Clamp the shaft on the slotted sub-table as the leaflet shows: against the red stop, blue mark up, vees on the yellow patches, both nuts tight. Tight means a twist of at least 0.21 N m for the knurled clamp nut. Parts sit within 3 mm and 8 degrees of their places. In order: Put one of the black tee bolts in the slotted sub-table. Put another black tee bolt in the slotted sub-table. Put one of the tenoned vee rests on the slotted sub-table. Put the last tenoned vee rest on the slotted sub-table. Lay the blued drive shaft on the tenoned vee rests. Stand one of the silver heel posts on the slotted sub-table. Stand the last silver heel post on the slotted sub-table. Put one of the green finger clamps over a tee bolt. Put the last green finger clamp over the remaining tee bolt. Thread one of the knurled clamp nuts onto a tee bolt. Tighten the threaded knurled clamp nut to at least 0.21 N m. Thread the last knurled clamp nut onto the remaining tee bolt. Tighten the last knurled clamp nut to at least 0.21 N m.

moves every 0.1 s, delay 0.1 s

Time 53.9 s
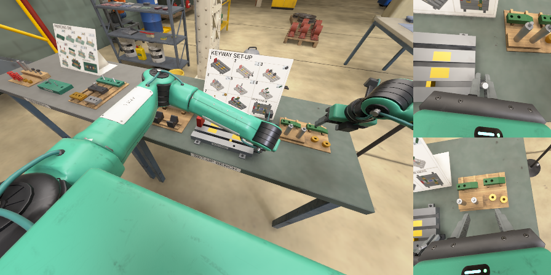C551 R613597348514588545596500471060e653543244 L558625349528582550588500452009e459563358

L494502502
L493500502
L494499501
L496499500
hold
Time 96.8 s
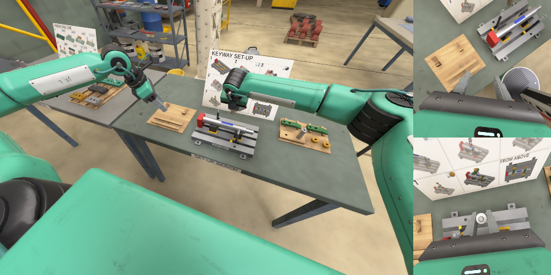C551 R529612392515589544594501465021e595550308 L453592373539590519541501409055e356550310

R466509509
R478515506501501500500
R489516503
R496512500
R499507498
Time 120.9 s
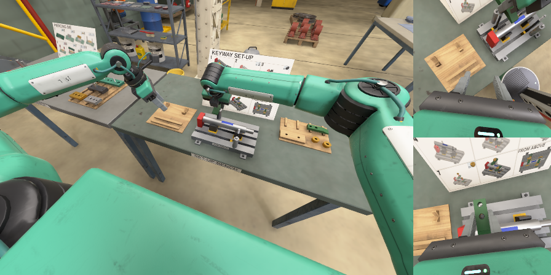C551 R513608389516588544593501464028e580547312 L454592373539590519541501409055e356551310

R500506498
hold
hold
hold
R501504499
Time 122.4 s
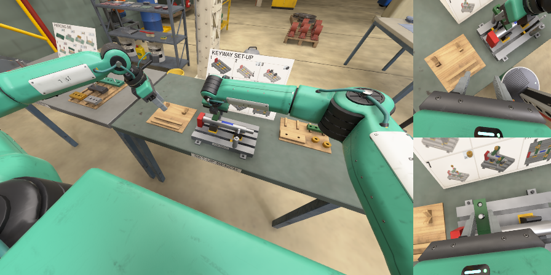C551 R513617389516588544593501464028e580552312 L454592373539590519541501409055e356551310

hold
hold
hold
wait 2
R501493499
R501486498500501500500
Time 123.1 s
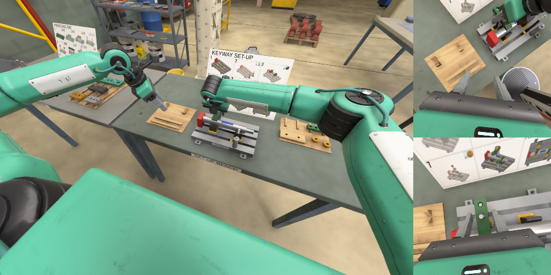C551 R513616389516588544593501464046e580551312 L454592373539590519541501409055e356551310

R503478498500503500500
R507473497500506500519
R517474495500510500500
R527480492500514500500
R538490489500516500500
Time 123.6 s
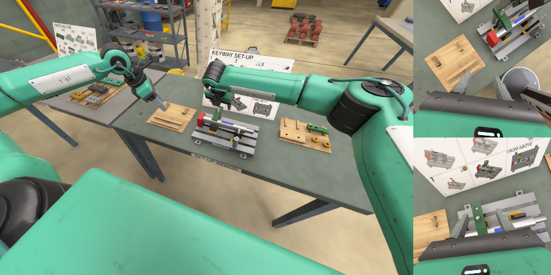C551 R518605388521588542588501453065e582546311 L454592373539590519541501409055e356551310

R546498487500517500500
R550502486500517500500
R551504486500518500500
R550505486499518500500
R549504486499518500500
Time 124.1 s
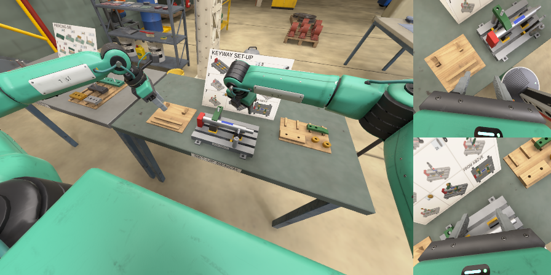C551 R544605381533588533568501427065e596544307 L453592374539590519541501409055e356551310

R549504486500518500500e523500489
R549504486500517500500
R550503485500517500500
R549504485500518500500
R549504487500518500500
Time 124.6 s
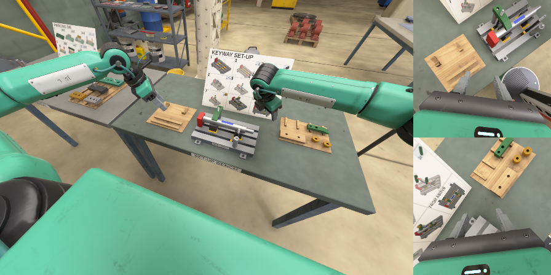C551 R571607374542589520540501408065e612545299 L453591374539590519541501409055e356551310

R549504488499518499500
R549504489499517499500
R549505490500517500500
R549505494501518500500
R549505498500518500500
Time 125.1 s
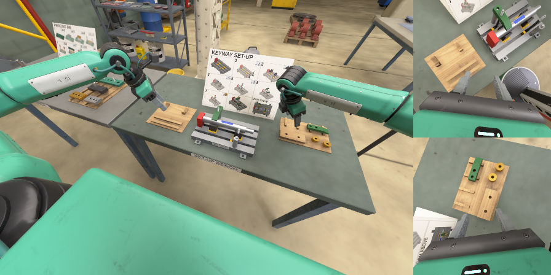C551 R598611369546589504507501400065e623547291 L453591374539590519541501409055e356551310

R545505505500517500500
R541506511500516500500
R537506515500515500500
R531505516500513499500
R525505514501511499500
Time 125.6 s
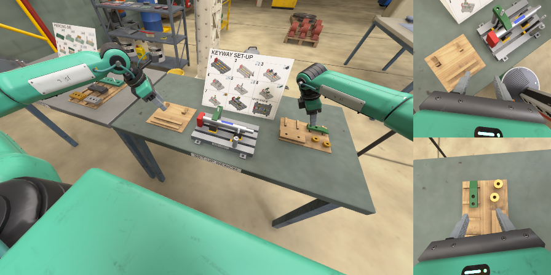C551 R623615375544589487473499404065e621552292 L453591374539590519541501409055e356551310

R519504511501508499500
R512502507501505500500
R506501504501503500500
R503500501
hold
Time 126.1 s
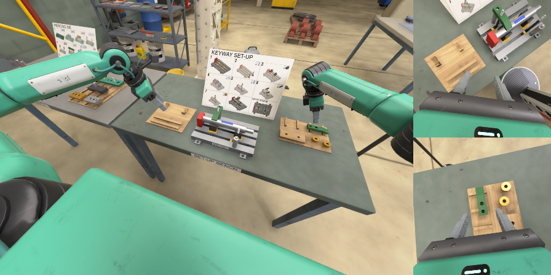C551 R629617379543589483464500407065e616554296 L453591373539590519541501409055e356551310

hold
hold
R504507497500500500481
R508515496
R511520496
R511520495
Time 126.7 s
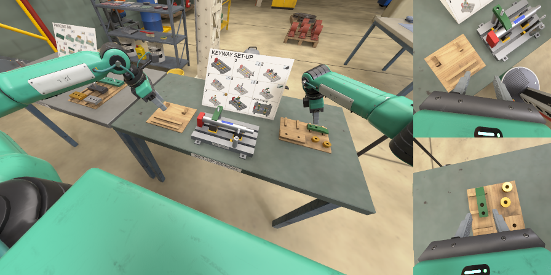C551 R631621378543589483464500407046e617557296 L453591374539590519541501409055e356551310

R510519495500501500500
R509518495
R508517495
R509516495
R507512496
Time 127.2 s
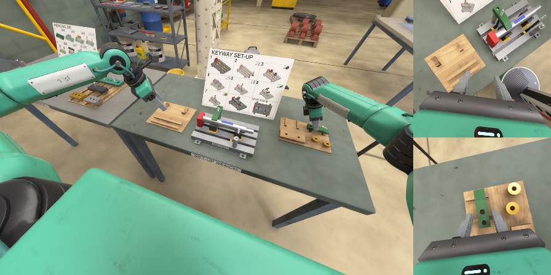C551 R636632376543589483463500407046e618563294 L453591374539590519541501409055e356551310

R504507497
R502503498
hold
hold
R500498499500500500460
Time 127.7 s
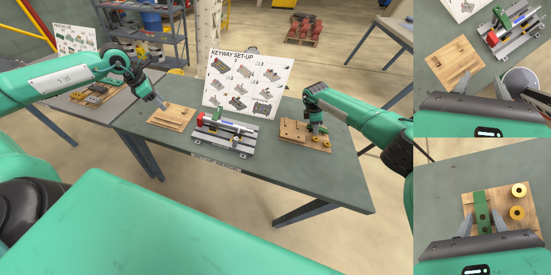C551 R638635376543589483463500407046e618564294 L453591374539590519541501409055e356551310

R500498499500500500460
R500499498500500500464
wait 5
R500500498
hold
hold
R498495498501499500500
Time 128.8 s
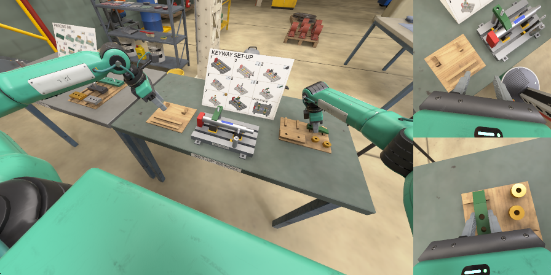C551 R638635376543588482463500407028e617564294 L453591374539590519541501409055e356551310

R495489497501498500500
R488482495500494500500
R479480494500490500500e509486495
R469482493500487500500e508484495
R463485491500484500500
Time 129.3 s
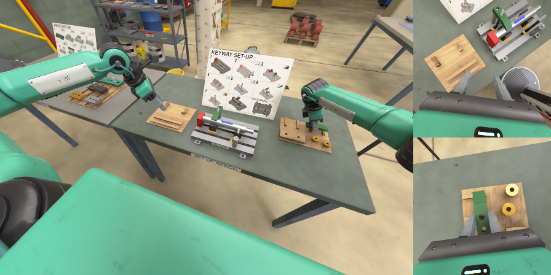C551 R630628374545589489474501403028e623557290 L453591373539590519541501409055e355551310

R460486490500482500500
R460487490499482500500
R459487491499482500500
R459487491500482500500
R459487491500481501500
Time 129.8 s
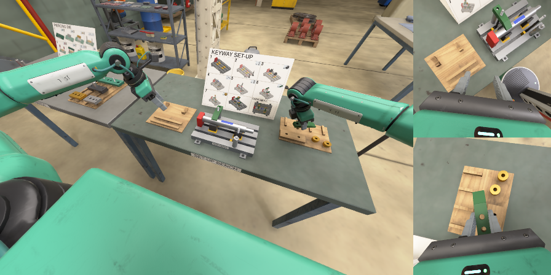C551 R610622370547588503505500400028e626552288 L453591374539590519541501409055e356551310

R459487491500481501500
R459487491500482500500
R458487491500482500500
R458487491500482500500
R459487490500482500500
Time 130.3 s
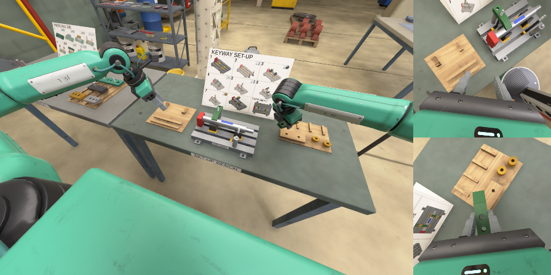C551 R584614365542588521543501410028e625547289 L453591374539590519541501409055e356551310

R459487490500482500500e491490507
R459487490500482500500e488490509
R458487490500482500500e488492509
R458488490500482500500e488495509
R458488491500482500500e487493509
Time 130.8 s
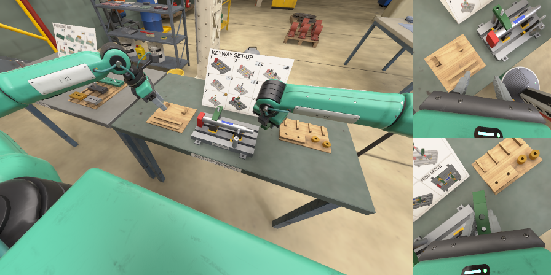C551 R561608361532588534571501430028e619543293 L453592374539590519541501409055e356551310

R458491490500482500500
R460494490500483500500
R464497491500485500500
R470501492500487501500
R477503493500490501500
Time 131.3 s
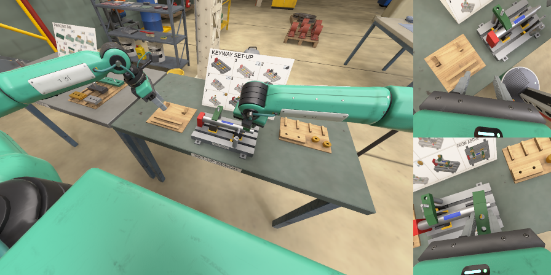C551 R539605356520588542590501456028e612541298 L453591374539590519541501409055e356551310

R485502495500493500500
R492501496500496500500
R497500497
hold
R501498499501500500500
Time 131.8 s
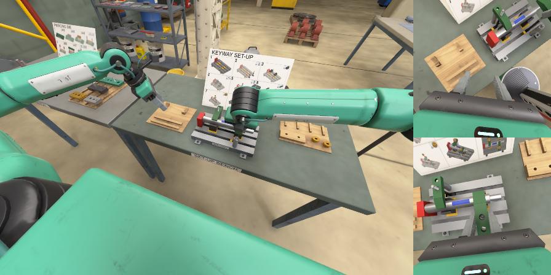C551 R533607355516589544594501465028e610542299 L453591374539590519541501409055e356551310

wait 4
R501498499
hold
hold
R500498499
hold
hold
hold
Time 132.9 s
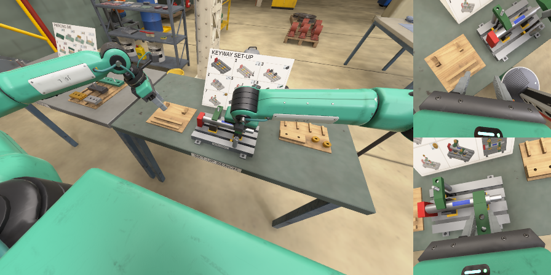C551 R533606355516588544594501465028e610542299 L453591374539590519541501409055e356551310

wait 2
R500504498
R500508498
R500508498
R500506498
hold
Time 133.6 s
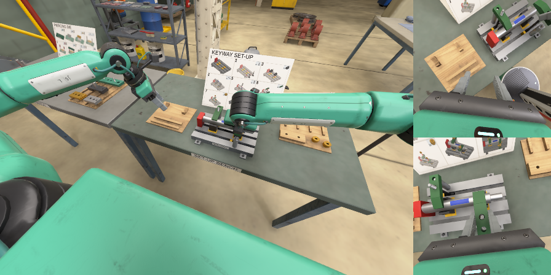C551 R533610355516588544594501465028e610544300 L453591374539590519541501409055e356551310

R501500499
hold
hold
R500504498
R500509498e497503502
R501509498
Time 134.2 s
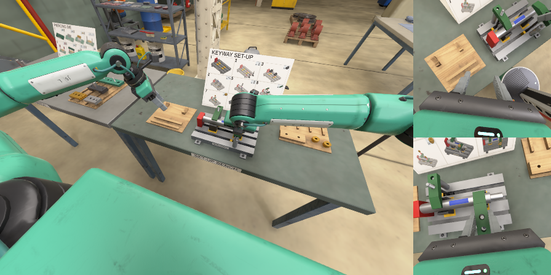C551 R533612355516588544594501465028e610545300 L453591374539590519541501409055e356551310

R501506499
R500506498
R500505498
hold
R501499499
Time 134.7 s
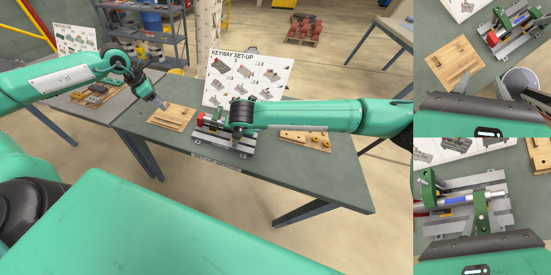C551 R533617355516588544594501465028e609547300 L453591374539590519541501409055e356551310

hold
hold
R501499499500500500518
hold
R500499498
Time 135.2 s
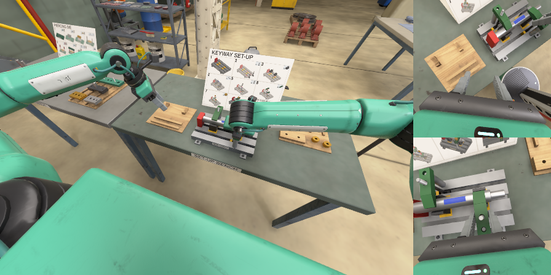C551 R533617355516588544594501465042e609548300 L453591374539590519541501409055e356551310

hold
hold
hold
R501493499
R501486499500499500500
R501476499499496500500
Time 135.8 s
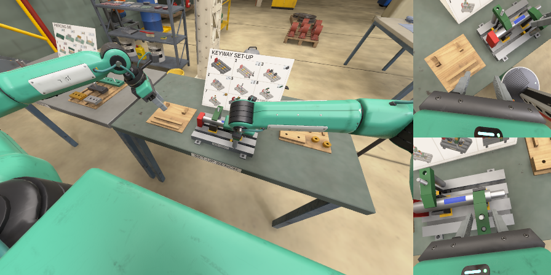C551 R533615355516588544594501465046e610546300 L453591374539590519541501409055e356551310

R503469498498493499514
R511470499496489498500
R521476500495485498500
R532487501494484498500
R540497501494483498500e530498476
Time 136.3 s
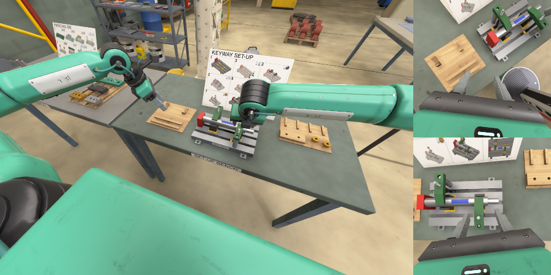C551 R538602355511590542598497481060e616539295 L453591374539590519541501409055e356551310

R543504501494483498500e530503475
R544507501494483498500e528505475
R544509501494483497500
R543509501494483497500
R543509501494483498500
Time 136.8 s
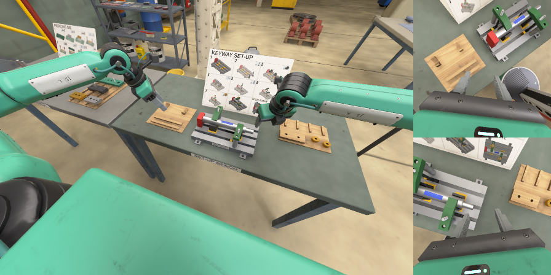C551 R563605357502595532598492518060e634541279 L453591374539590519541501409055e356551310

R544509501494483498500
R544508501495483498500
R543508500495483497500
R543509500494483497500
R544509501494483497500
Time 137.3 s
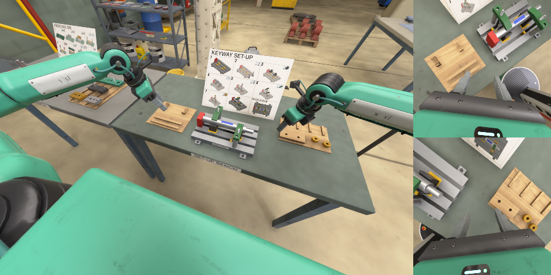C551 R584610358498597523588491546060e641545271 L453591374539590519541501409055e356551310

R544508501494483498500e505502492
R544508500494483498500
R543508500495483497500
R542508501495484497500
R540508501495485497500
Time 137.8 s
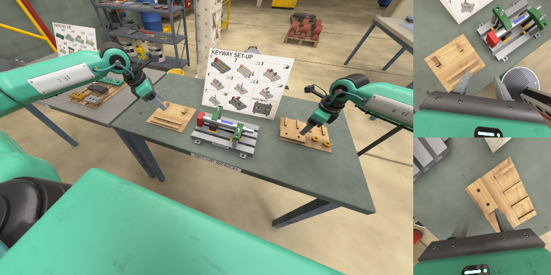C551 R609615359497599511568494573060e644547267 L453591374539590519541501409055e356551310

R537507500495486498500
R531505500496488498500
R523504500497490498500
R515503499498494499500
R509502499499497499500
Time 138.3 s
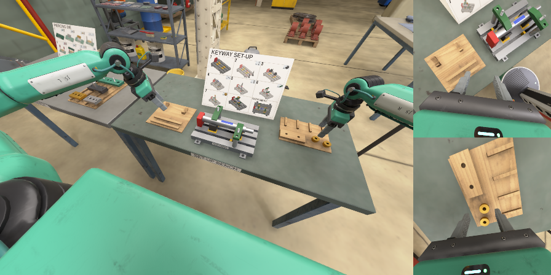C551 R628619359499600501547500589060e643550268 L453591374539590519541501409055e355551310

hold
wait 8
R500499499
hold
hold
R500508499500500500483
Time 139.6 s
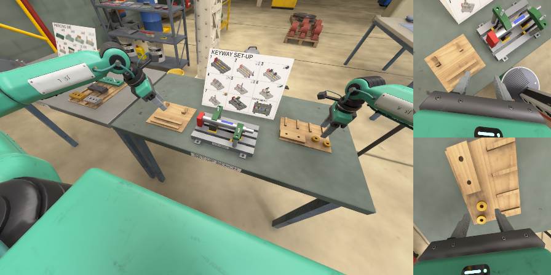C551 R629620359500600500545500589060e643550268 L453591374539590519541501409055e356551310

R500516498
R500520498
R500520499
R500520499
R500517499
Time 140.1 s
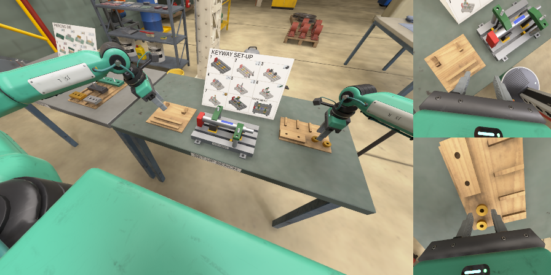C551 R629628359500600500545500589043e642554269 L453591374539590519541501409055e356551310

R500513498
R500508498
R500503499
R500501499
hold
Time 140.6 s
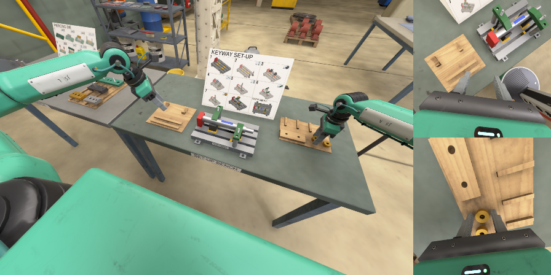C551 R629635359500600500545500589043e642557269 L453591374539590519541501409055e355551310

R501499499500500500460
R501499499500500500460
R500499499500500500461
hold
hold
hold
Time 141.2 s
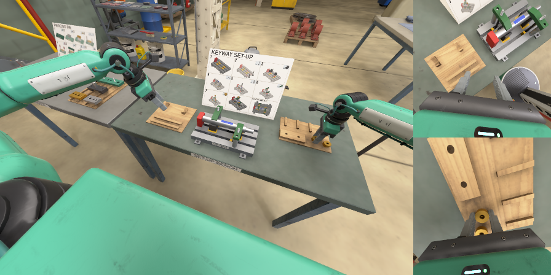C551 R629635359500600500545500589031e642557270 L453591374539590519541501409055e356551310

R498494499500499500500
R495488500500498500500
R486483503501495500500e496489507
R475481505500491500500e493489510
R463482508500487500500e489494516
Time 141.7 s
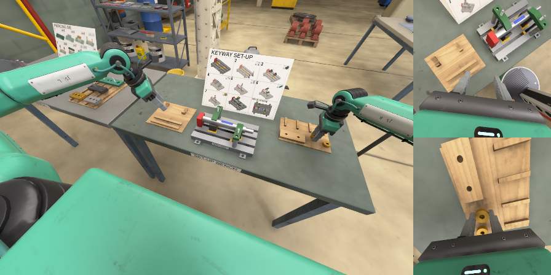C551 R623629361500600500538500593031e641554271 L453592374539590519541501409055e355551310

R455485510500485500500e486497519
R452486511500483500500e483495522
R452486511500482501500e481494523
R452486511500483501500
R453486510500483500500
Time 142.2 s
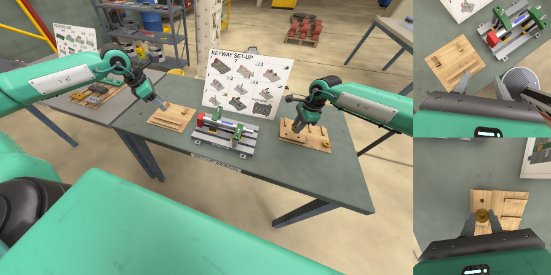C551 R600622367499600500510500600031e634551280 L453592374539590519541501409055e356550310

R452485511500483500500
R453486511500483500500
R453487511501483500500
R452486510501482500500
R453486510500483500500
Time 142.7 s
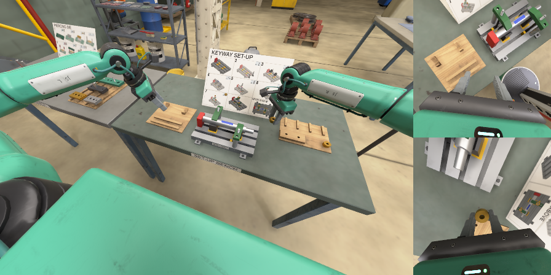C551 R570614374500600500473499596031e618548294 L453591374539590519541501409055e356551310

R453486511500483500500
R453486511500483500500
R453486510500483500500
R452486510501482501500
R452486511501482500500e457494518
